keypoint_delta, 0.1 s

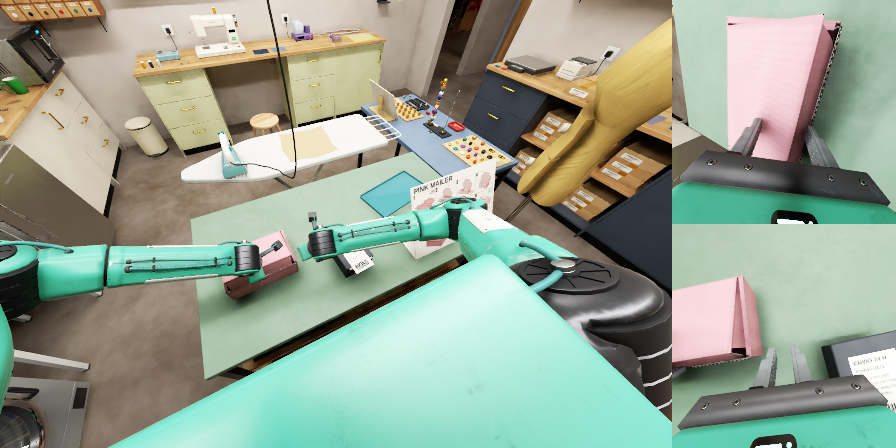R -83 686 419, -23 87 44, 89 1 46, 22. L -275 703 359, -20 91 36, 42 41 -81, 64. Base. Head -25 52. Camera 809, 0 79 62, 100 0 0

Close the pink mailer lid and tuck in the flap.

R500500500 L489495520533499437521538458 B500500500
